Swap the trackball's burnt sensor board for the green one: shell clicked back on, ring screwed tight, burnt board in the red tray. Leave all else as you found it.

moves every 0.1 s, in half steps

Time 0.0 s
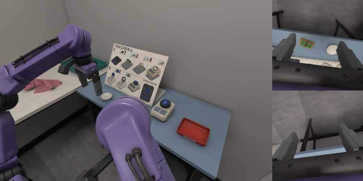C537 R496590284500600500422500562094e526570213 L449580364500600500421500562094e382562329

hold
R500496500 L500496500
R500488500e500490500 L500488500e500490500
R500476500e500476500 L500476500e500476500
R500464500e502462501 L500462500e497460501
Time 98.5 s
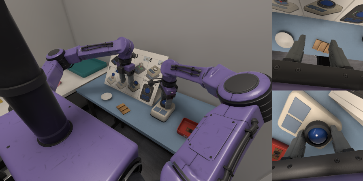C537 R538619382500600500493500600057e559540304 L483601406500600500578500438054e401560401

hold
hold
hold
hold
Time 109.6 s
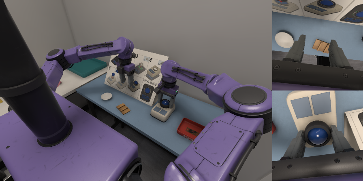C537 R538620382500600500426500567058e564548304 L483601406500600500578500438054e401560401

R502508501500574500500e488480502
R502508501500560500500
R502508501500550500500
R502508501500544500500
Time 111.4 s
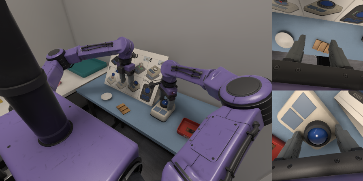C537 R538620382500600500466500594076e561543304 L484601406500600500578500438054e401560401

R500490500
R500476500
R500460500
R501446498e498482488
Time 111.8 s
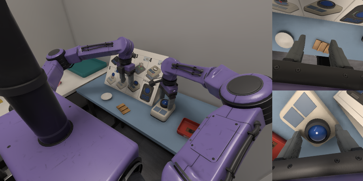C537 R538616382500600500466500594076e560541304 L484601406500600500578500438054e401560401

R501426492e500474480
R509412480e503466468
R517408455e512460446
R525416432
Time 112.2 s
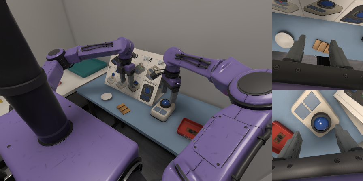C537 R540603378500600500466500594076e561537299 L483601406500600500578500438054e401560401

R530432415
R531446411
R529458423
R521468441
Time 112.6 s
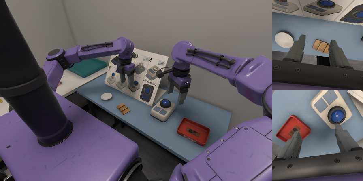C537 R544594365500600501466499594076e565532286 L484601406500600500578500438054e401560401

R513480464
hold
hold
hold
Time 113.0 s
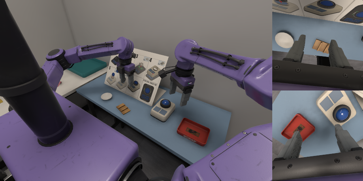C537 R545593362500600500466500594076e566530281 L484601406500600500578500438054e401560401

hold
hold
hold
hold
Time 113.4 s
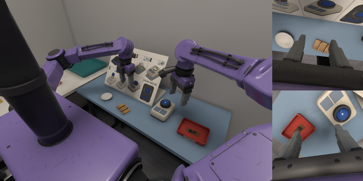C537 R545593362500600500466500594076e566530281 L484601406500600500578500438054e401560401

hold
hold
hold
hold
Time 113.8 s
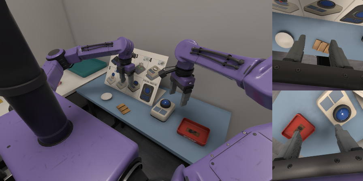C537 R545593362500600500466500594076e566530281 L484601406500600500578500438054e401560401

done
